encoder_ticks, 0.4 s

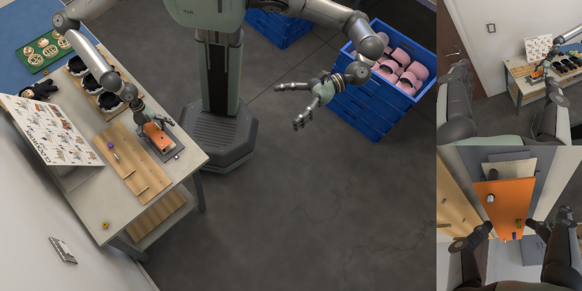R joints 44 60 -79 115 -42 -24 -20, 434 -170 866, 24 38 -90, -81 59 3, 58, tips 0 -39 145, 23 87 141, 0 37 146, -23 82 143. L joints -30 59 57 121 -62 39 145, 438 344 1270, 52 -82 -25, -86 -51 -10, 126, tips 0 76 145, 23 -74 147, 0 -74 147, -23 -74 147. Torso joints 857. Base. Camera 1028 262 2175, -41 -10 -91, -21 98 -1
2548,2726,1147,3351,1574,1775,1818,58,0,-39,145,23,87,141,0,37,146,-23,82,143,1705,2717,2694,3425,1341,2488,3701,126,0,76,145,23,-74,147,0,-74,147,-23,-74,147,857,0,0,2048

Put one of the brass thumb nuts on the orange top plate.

2554,2730,1152,3363,1561,1775,1830,65,0,-42,145,23,98,133,0,41,146,-23,101,131,1705,2717,2694,3425,1341,2488,3701,126,0,76,145,23,-74,147,0,-74,147,-23,-74,147,857,0,0,2048
